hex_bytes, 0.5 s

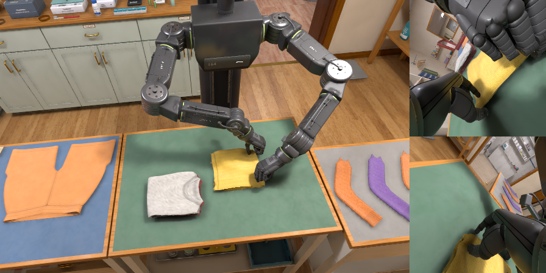R 165 877 644, -7 99 -15, 100 8 5, 14, tips 12 20 104, 13 58 106, 5 36 63, -8 34 56, -18 33 50. L 184 878 520, -6 96 -27, 98 11 14, 14, tips 13 -20 105, 12 -58 106, 5 -36 63, -8 -34 56, -18 -32 50. Base. Camera 1695, -3 77 64, 100 4 0

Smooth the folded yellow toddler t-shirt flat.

80380B81E93281A80AD0A8008008008008008008008008008008008008008008007FD80A8238C77E5803D2280080080080D8037FD800800800800800800800800800800800800
